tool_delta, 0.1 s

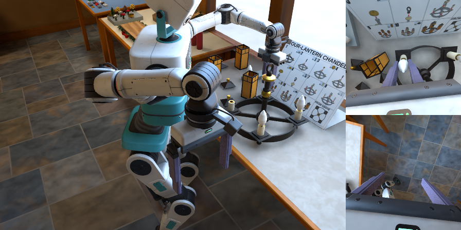R 40 557 519, 0 100 0, -85 0 -53, 128. L 423 778 1314, 1 100 0, 53 0 -85, 33. Base. Camera 1701, -3 59 81, 100 5 0

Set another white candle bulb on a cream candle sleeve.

R500500500 L499499501500499556490 B500500500
